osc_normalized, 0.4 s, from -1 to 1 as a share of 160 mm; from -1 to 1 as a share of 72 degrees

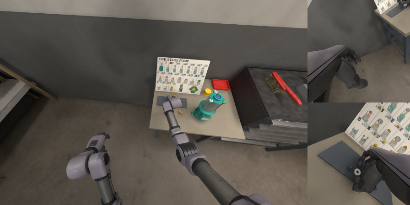R 645 -211 766, 0 0 -100, 99 -17 0, 17, tips 15 24 109, 23 69 110, 5 44 74, -11 40 66, -27 38 59. L 346 262 915, -1 6 -100, -100 2 1, 59, tips 15 -10 125, 24 -84 126, 5 -84 125, -14 -85 122, -36 -84 109. Base. Camera 225 -9 1574, 48 -7 -87, -14 -99 0

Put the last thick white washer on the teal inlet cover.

[0.001, 0.000, -0.024, 0.000, 0.000, 0.000, 0.64, 0.000, 0.000, 0.000, 0.000, 0.000, 0.000, 0.000, 0.000, 0.000, 0.000, 0.000, 0.000, 0.000, 0.000, 0.000, 0.000, 0.000, 0.000, 0.000, 0.000, 0.000, -0.25, 0.000, 0.000, 0.000, 0.000, 0.000, 0.000, 0.000, 0.000, 0.000, 0.000, 0.000, 0.000, 0.000, 0.000, 0.000, 0.000, 0.000, 0.000]
